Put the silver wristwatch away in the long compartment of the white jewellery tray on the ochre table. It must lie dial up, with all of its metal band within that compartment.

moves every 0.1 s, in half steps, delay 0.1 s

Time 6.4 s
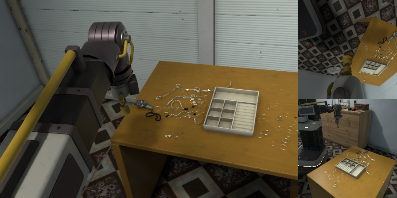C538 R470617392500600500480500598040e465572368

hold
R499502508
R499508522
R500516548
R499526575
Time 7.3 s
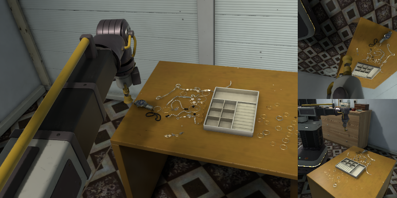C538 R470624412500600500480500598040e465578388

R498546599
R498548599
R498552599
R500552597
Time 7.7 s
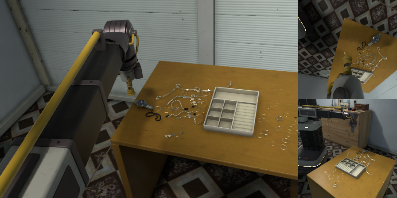C538 R469635436500600500480500598040e465586408

R499554593
R499556593
R499562591
R498564585
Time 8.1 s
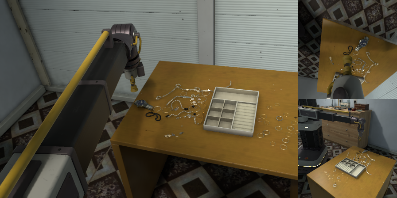C538 R469647455500600500480500598040e465596428

R497560573
R499552557
R499542538
R500530520
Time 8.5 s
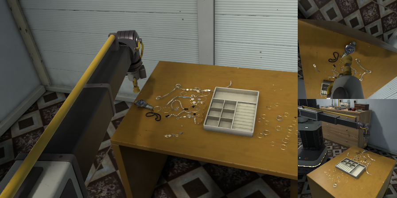C538 R468659470500600500480500598040e465607444

R499514508
R500504504
hold
hold
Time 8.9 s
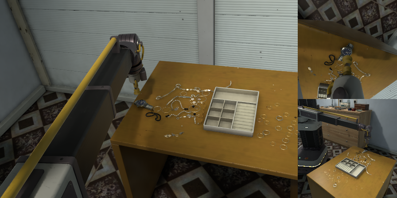C538 R468662472500600500480500598040e465611447

R502502498
R504512498
R504524498
R506534497
R506536497500500500460
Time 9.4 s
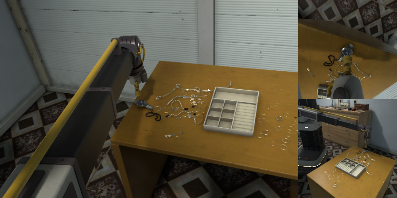C538 R469665471500600500480500598040e465613447

R504532498
R502526500
R502520500
R502514500
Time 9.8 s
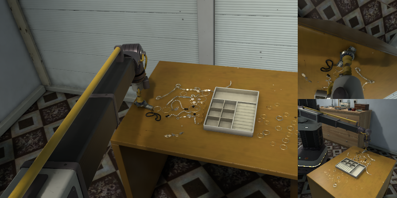C538 R470671471500600500480500598000e466619446

R500508498
hold
R500504500
hold
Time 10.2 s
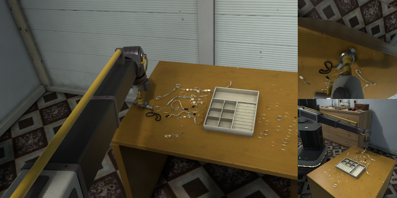C538 R470673471500600500480500598000e466621446

hold
R500492500
R500478500500498500500
R504450500500494500500
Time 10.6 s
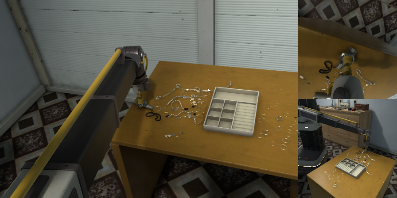C538 R470672471500600500480500598000e466620446

R516432498500492500500
R544430497500492500500
R572442495500494500500
R592458495500492500500
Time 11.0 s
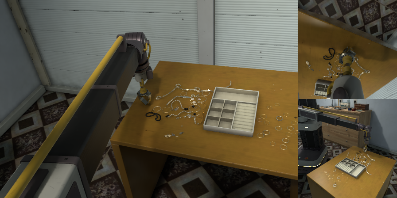C538 R476660471500600500475500597000e470610446

R598470494500492500500
R600480494500492500500
R600484492500492498500
R602486492500492498500
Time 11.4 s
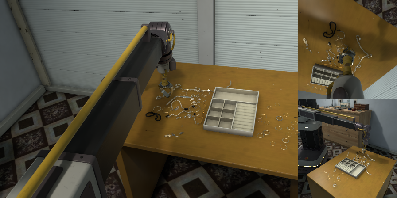C538 R496654469500600500470500595000e488604445

R604490493500492500500
R602494494500492500500
R602496494500492500500
R602498494500492498500
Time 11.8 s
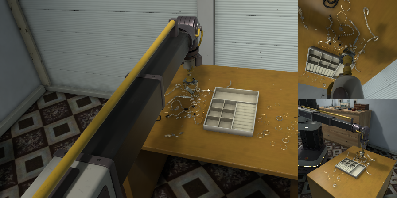C538 R518652468500600500464500593000e507602445

R602500494500492498500
R602504494500492500500
R600506492500492500500
R588510493500492500500
